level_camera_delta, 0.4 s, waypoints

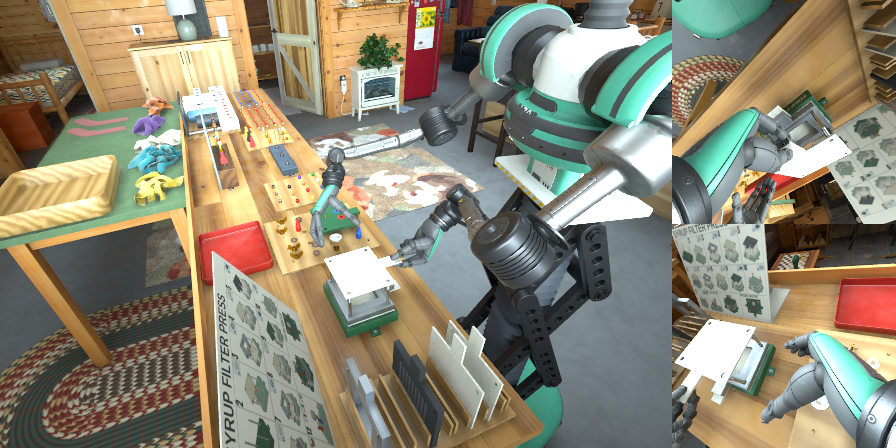R -25 605 806, 47 68 -57, -87 25 -42, 96, tips 15 -12 123, 21 106 124, 4 106 125, -13 107 122, -28 104 102. L 116 603 681, -94 9 -32, -9 -100 -3, 0, tips 15 -41 124, 24 -52 126, 6 -53 125, -10 -43 56, -22 -42 51. Base. Camera 719, -3 58 81, 100 5 0

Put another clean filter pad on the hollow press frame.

R500500500t500500500 L501519499500500500500t509453467i492528484m498523485r500500500l500500500 B500500500
